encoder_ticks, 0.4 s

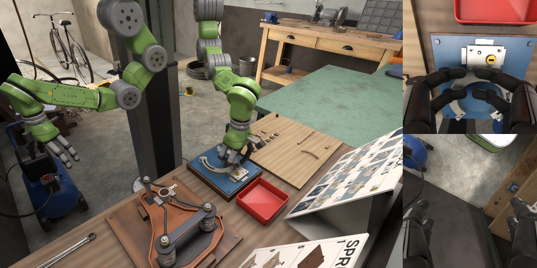R joints 92 -31 66 82 112 158 -10, 69 -525 845, 0 0 -100, 87 50 0, 126, tips 18 -74 147, 18 74 147, -18 74 147, -18 -74 147. L joints -34 15 57 30 135 127 -103, 515 -92 849, 0 0 -100, -2 -100 0, 11, tips 19 14 131, 18 -13 131, -18 -12 130, -18 11 130. Torso joints 670. Base. Camera 838 -564 1365, -59 57 -58, 69 72 1
3095,1690,2798,2978,3317,3841,1929,126,18,-74,147,18,74,147,-18,74,147,-18,-74,147,1666,2221,2691,2388,3584,3491,881,11,19,14,131,18,-13,131,-18,-12,130,-18,11,130,670,0,0,2048

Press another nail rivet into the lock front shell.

3095,1690,2799,2978,3317,3841,1929,126,18,-74,147,18,74,147,-18,74,147,-18,-74,147,1669,2211,2710,2388,3574,3508,873,13,19,15,131,18,-15,130,-18,-14,130,-18,14,130,670,0,0,2048
